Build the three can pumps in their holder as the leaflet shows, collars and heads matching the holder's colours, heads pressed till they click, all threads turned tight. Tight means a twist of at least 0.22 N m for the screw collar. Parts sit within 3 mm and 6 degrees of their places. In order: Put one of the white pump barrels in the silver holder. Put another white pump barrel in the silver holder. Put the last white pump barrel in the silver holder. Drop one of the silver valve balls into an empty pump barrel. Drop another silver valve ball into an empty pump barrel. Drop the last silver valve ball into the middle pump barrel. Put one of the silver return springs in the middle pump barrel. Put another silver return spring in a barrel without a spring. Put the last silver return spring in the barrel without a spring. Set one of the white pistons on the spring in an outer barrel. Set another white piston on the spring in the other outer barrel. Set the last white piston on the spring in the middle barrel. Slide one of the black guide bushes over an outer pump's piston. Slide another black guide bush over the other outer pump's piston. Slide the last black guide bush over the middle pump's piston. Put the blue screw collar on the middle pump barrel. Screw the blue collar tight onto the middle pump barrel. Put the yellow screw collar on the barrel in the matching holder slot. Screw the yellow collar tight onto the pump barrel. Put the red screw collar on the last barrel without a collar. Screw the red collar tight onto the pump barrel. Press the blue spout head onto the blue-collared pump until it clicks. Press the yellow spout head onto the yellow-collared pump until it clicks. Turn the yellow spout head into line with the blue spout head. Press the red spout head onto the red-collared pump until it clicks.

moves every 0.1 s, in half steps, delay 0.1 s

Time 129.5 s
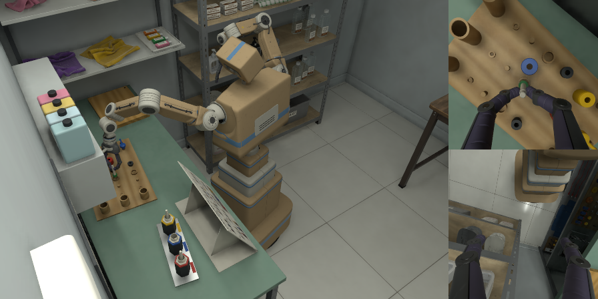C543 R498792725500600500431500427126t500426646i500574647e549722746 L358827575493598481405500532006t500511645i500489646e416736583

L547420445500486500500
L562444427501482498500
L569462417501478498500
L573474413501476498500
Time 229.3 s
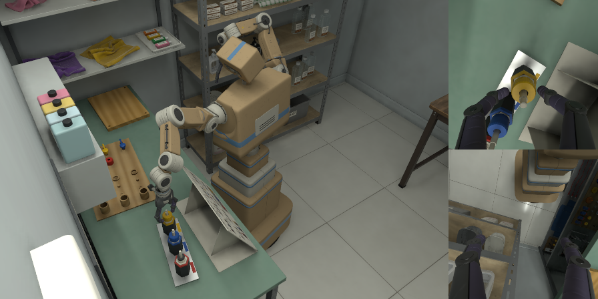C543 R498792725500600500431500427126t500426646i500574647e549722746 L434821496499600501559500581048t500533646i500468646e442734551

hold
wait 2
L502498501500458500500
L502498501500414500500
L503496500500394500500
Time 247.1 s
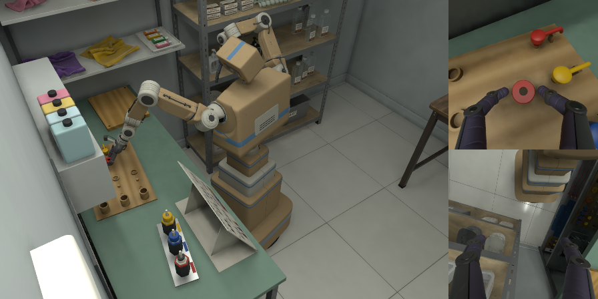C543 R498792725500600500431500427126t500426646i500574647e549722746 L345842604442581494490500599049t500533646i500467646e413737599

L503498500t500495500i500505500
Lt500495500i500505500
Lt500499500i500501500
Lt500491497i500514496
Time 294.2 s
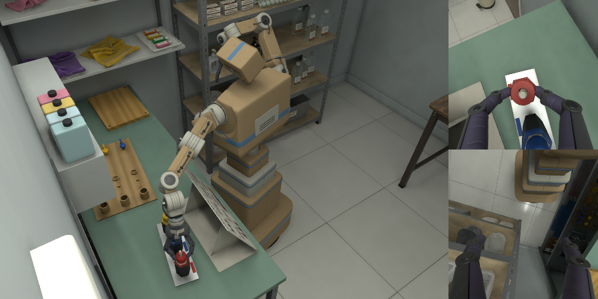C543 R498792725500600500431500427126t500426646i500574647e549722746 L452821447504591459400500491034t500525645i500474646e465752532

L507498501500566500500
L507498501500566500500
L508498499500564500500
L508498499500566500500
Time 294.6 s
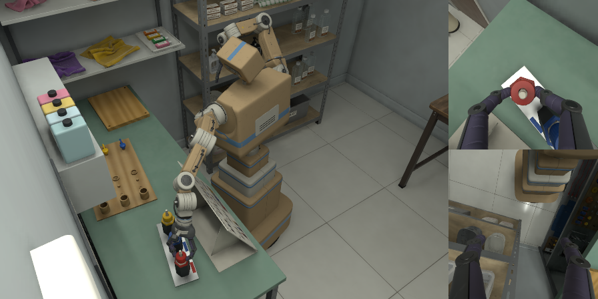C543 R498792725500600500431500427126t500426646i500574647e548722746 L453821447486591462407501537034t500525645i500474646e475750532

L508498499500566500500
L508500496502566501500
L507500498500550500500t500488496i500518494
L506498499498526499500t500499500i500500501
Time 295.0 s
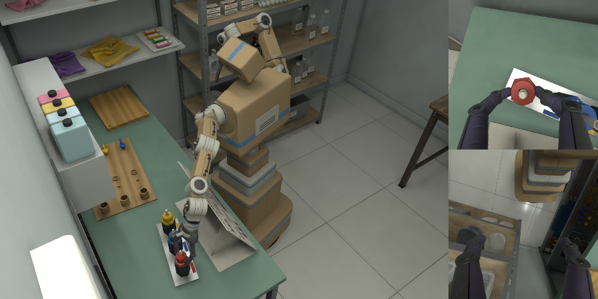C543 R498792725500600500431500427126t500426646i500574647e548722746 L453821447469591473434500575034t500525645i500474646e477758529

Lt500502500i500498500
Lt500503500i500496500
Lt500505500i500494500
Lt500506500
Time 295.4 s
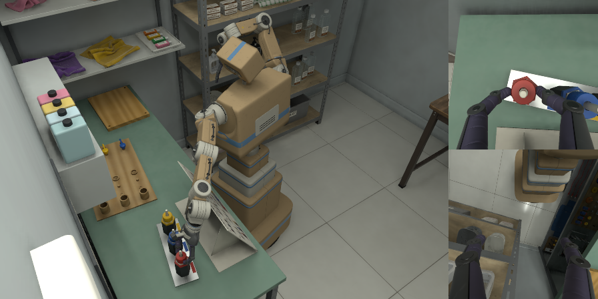C543 R498792725500600500431500427126t500426646i500574647e548722746 L453821447467591476443500582039t500528646i500473647e476762528

Lt500504500
hold
hold
hold
L499498504502474501500
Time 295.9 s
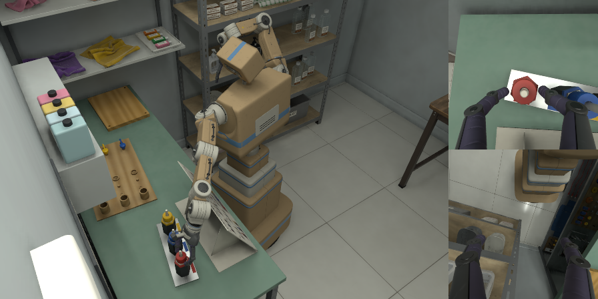C543 R498792725500600500431500427126t500426646i500574647e548722746 L453822447467591476443501582050t500534646i500467647e476763528

L498498506502448501500
L498494506500438500500
L498494506500436500500t500499500
L497496503500436500500
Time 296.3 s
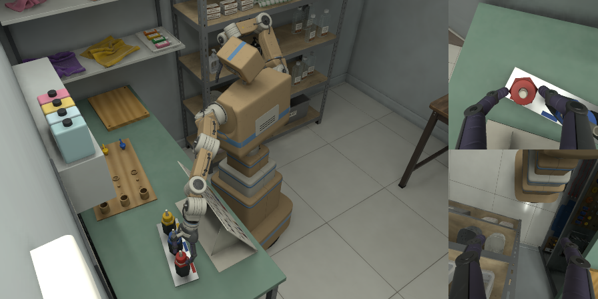C543 R498792725500600500431500427126t500426646i500574647e548722746 L453822447473591470425499566050t500534646i500467647e477753531

L497496503500436500500
L497496503500436500500
L499496502500436500500
L497498500501436498500
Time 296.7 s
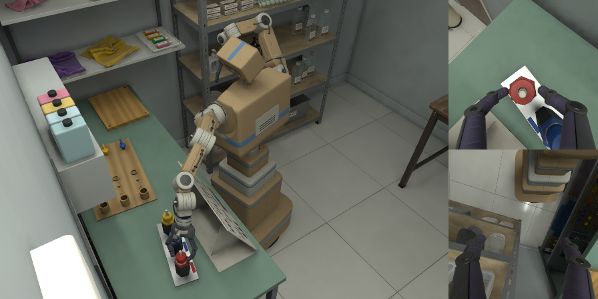C543 R498792725500600500431500427126t500426646i500574647e548722746 L453821448491591460402499520050t500534646i500467647e473749532

L497498500501436498500t500495500i500505500
L499498502501434498500
L500498500498440499500t500495500i500505500
L497496500498462499500t500495500i500505500
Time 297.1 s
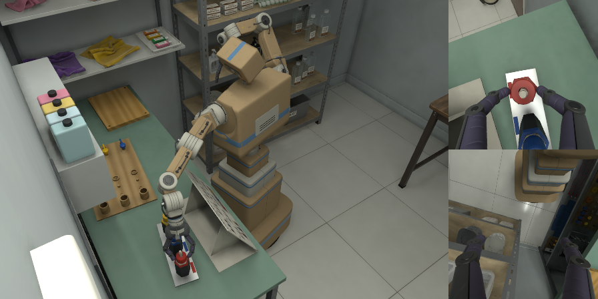C543 R498792725500600500431500427126t500426646i500574647e548722746 L453822447510592462404499473043t500530646i500470647e459756532

Lt500495500i500505500
Lt500499500i500502499
Lt500491497i500515495
Lt500482493i500528489
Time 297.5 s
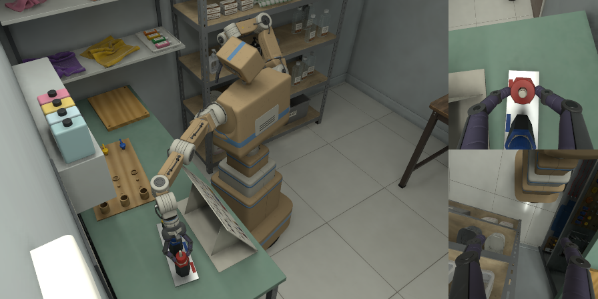C543 R498792725500600500431500427126t500426646i500574647e549722746 L452821447517591463410500457038t500527646i500472647e453762532

Lt500476491i500535485
hold
Lt500477491
L504498501500514500500
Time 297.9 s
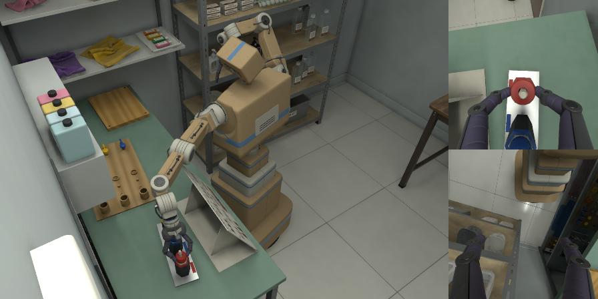C543 R498792725500600500431500427126t500426646i500574647e549722746 L452821447517591463410500457034t500525645i500474646e453762532

L506498502500538500500
L509496502500558500500
L507496503500564500500
L507496501499566502500
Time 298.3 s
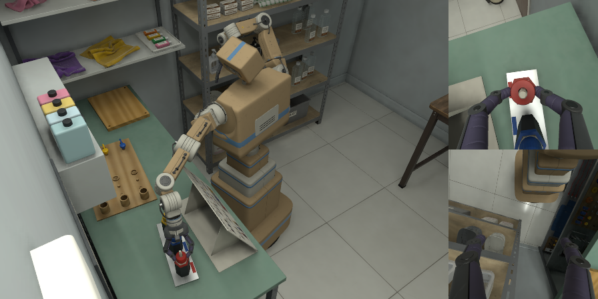C543 R498792725500600500431500427126t500426646i500574647e549722746 L452822447509591460402500479034t500525645i500474646e460755532

L507496501499564502500
L507496501500566500500
L507498501500566500500
L507498501502564501500
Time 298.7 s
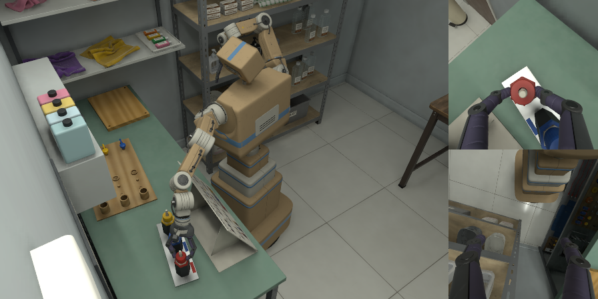C543 R498792725500600500431500427126t500426646i500574647e548722746 L453821447490591460403500526034t500525645i500474646e473750532

L508498499502562501500
L507498498500564500500
L505498497499564502500
L505498497500550500500t500488497i500518495
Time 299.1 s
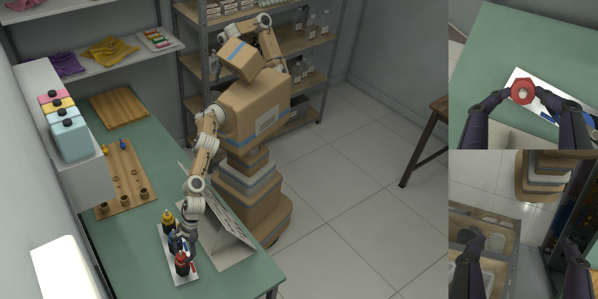C543 R498792725500600500431500427126t500426646i500574647e548722746 L453822447473591470425500567034t500525645i500474646e478754530

L504498498500526500500t500499500i500501500
Lt500502500i500498500
L502496501t500503500i500496500
Lt500505500i500494500
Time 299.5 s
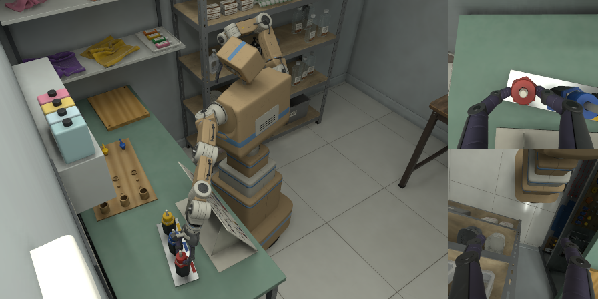C543 R498792725500600500431500427126t500426646i500574647e548722746 L453822447466591477443500582038t500528646i500473646e476764528

Lt500506500
Lt500504500
hold
hold
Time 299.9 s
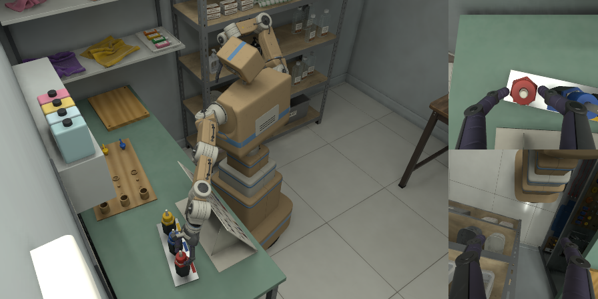C543 R498792725500600500431500427126t500426646i500574647e548722746 L453822447467591477443500582050t500534646i500468646e476763528

hold
L502498504500474500500
L501498506500448500500
L499494507498436499500e501444514
L499496504498436499500
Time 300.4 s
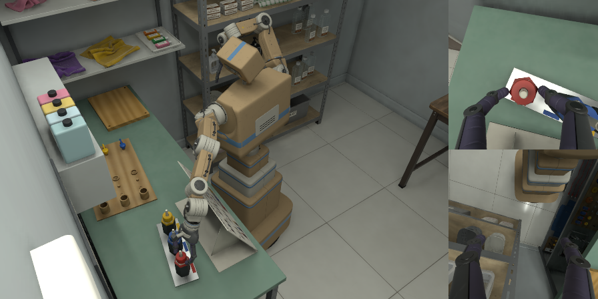C543 R498792725500600500431500427126t500426646i500574647e548722746 L453822447473591470425500566050t500534646i500467646e478756530

L499498504501434498500
L497498503500436500500
L496496502500436500500
L499496502500436500500
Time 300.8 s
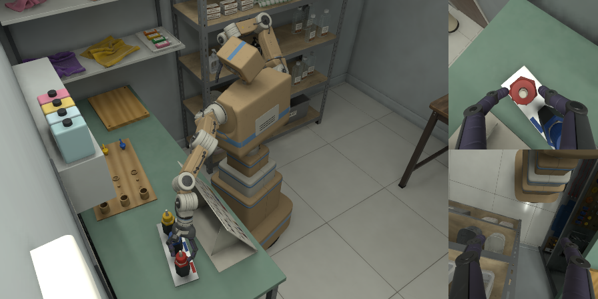C543 R498792725500600500431500427126t500426646i500574647e548722746 L453822447487591461405500531050t500534646i500467646e475751531

L499498502500436500500
L499498502501436498500t500495500i500505500
L499500502501436498500
L496498499500440500500t500495500
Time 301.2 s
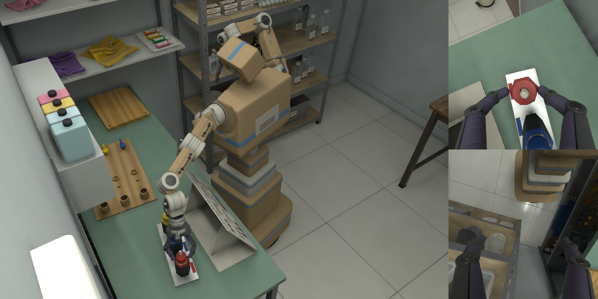C543 R498792725500600500431500427126t500426646i500574647e548722746 L453822447508592461402500479045t500531646i500470646e462755531

L497494500498462499500t500501500i500504500
L500494503498486499500t500501500i500504500
Lt500499500i500501500
Lt500492499i500509498
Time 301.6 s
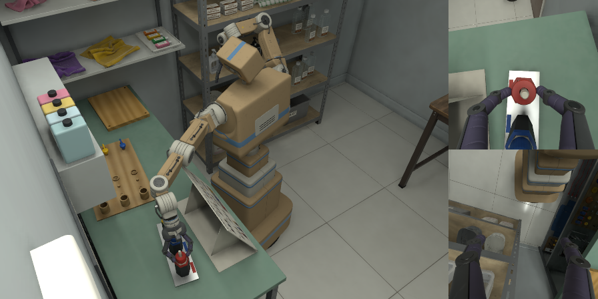C543 R498792725500600500431500427126t500426646i500574647e549722746 L452822447517591463410500457041t500530646i500473646e452764532

L502500501500506500500t500483496i500521493
L504500501500526500500t500477492i500532486e524470499
L507500501503550500500t500478491i500533485
L506498502503564500500t500477491i500535485
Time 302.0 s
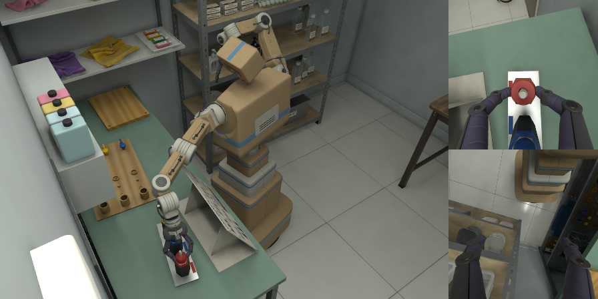C543 R498792725500600500431500427126t500426646i500574647e548722746 L452822447513591461405500468035t500526645i500474646e454762532

L506496502500564500500
L506496502499566502500
L507496501499566502500
L507496501502564501500
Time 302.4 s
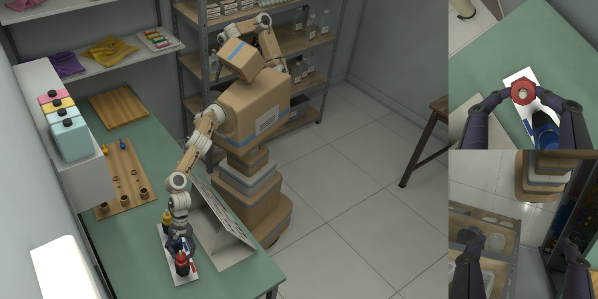C543 R498792725500600500431500427126t500426646i500574647e548722746 L453822447495591460401501515034t500525645i500474646e469752531

L507498501502564501500
L506498499502564501500
L506498499499564502500
L507498498499564502500
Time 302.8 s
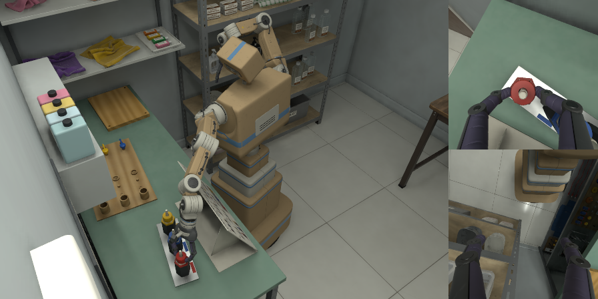C543 R498792725500600500431500427126t500426646i500574647e548722746 L453822447479592466415500553034t500526645i500475646e476753531

L507498498500560500500t500483494i500527490
L506498499500538500500t500494499i500510498
Lt500501500i500499500
Lt500503500i500497500
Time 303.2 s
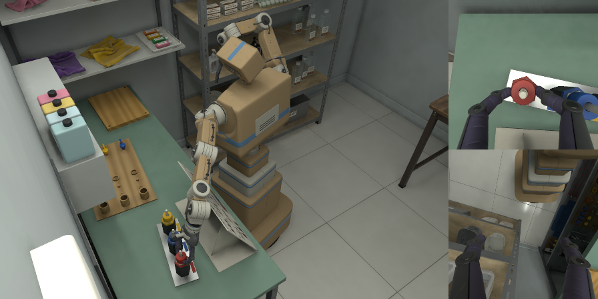C543 R498792725500600500431500427126t500426646i500574647e548722746 L453822447467591477443500582036t500527646i500474646e476763528

Lt500504500i500495500
L502498501t500505500i500494500
Lt500504500
hold
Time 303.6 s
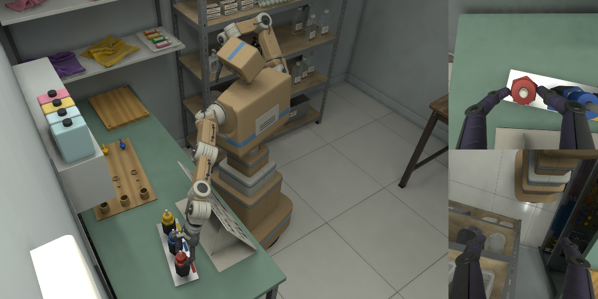C543 R498792725500600500431500427126t500426646i500574647e548722746 L453822447467591477443500582047t500532646i500469646e476763528

L502496501
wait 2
L500496503500474500500
L499496504500448500500
L498494506500436500500
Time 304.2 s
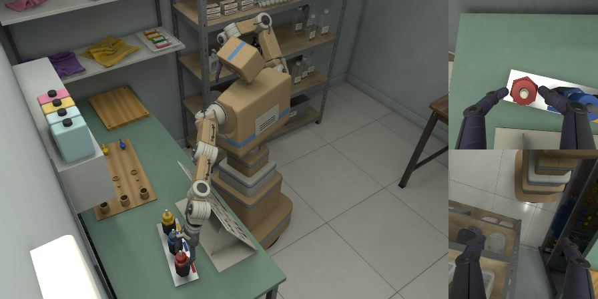C543 R498792725500600500431500427126t500426646i500574647e548722746 L453822447468591475437500578050t500534646i500467646e476761529

L498496506500436500500
L497498503500436500500
L497498503500436500500
L497496503500436500500
